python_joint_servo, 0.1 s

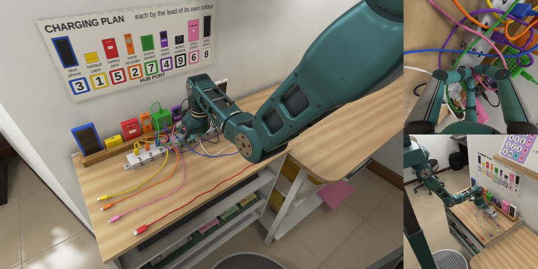R joints 4 18 78 1 -102 -5, 553 -19 46, 57 3 -82, 82 1 57, 9, tips 0 -7 148, 14 8 152, -13 8 152. Torso joints 783. Base. Camera 10 283 592, 61 -42 -67, -55 -83 1
arm.servo_j([0.064, 0.309, 1.370, 0.011, -1.774, -0.089])
arm.gripper.move(0.009)
arm.move_thumb(0.000, -0.007, 0.148)
arm.move_index(0.014, 0.008, 0.152)
arm.move_middle(-0.013, 0.008, 0.152)
torso.move(0.783)
base.move(0.000, 0.000, 0.000)

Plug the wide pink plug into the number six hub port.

arm.servo_j([0.065, 0.311, 1.369, 0.012, -1.775, -0.090])
arm.gripper.move(0.022)
arm.move_thumb(0.000, -0.020, 0.152)
arm.move_index(0.016, 0.010, 0.152)
arm.move_middle(-0.017, 0.009, 0.152)
